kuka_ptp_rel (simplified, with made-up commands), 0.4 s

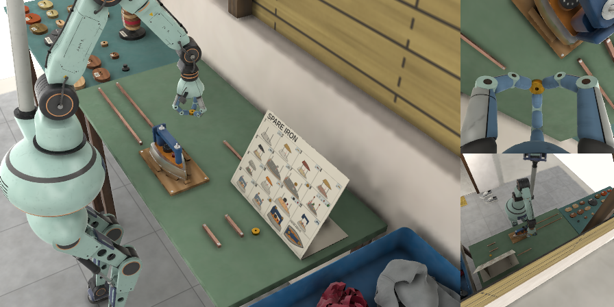R joints 8 18 118 2 36 -115, 406 -59 134, 1 0 -100, -27 96 0, 20, tips 0 -19 131, 16 8 132, -16 9 132. Torso joints 276. Base. Camera -293 -1497 1246, 40 67 -63, 86 -51 0

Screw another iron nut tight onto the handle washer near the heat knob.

PTP_REL {A1 3.77, A2 -11.12, A3 14.44, A4 1.32, A5 -3.53, A6 -24.12}
GRIP(5.2)
